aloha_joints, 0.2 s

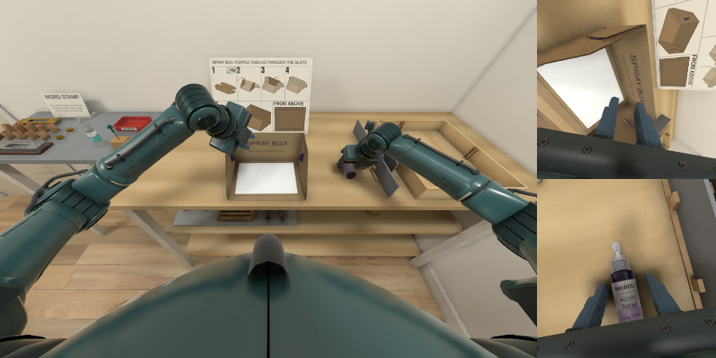R joints 53 47 -58 88 50 -69 36, 588 -296 803, 45 0 -89, 0 -100 0, 55. L joints 58 29 -52 111 45 -84 -61, 531 59 952, 57 -31 -76, 63 -44 65, 24. Torso joints 341. Base. Head 0 49. Camera 108 0 1267, 66 0 -75, 0 -100 0
[1.012, 0.509, -0.916, 1.942, 0.779, -1.472, -1.056, 0.22, 0.917, 0.826, -1.013, 1.531, 0.881, -1.205, 0.620, 0.50, 0.341, 0.000, 0.000, 0.000, 0.000, 0.849]

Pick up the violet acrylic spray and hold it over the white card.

[1.012, 0.509, -0.916, 1.942, 0.779, -1.472, -1.056, 0.00, 0.917, 0.826, -1.013, 1.531, 0.881, -1.205, 0.620, 0.14, 0.341, 0.000, 0.000, 0.000, 0.000, 0.846]
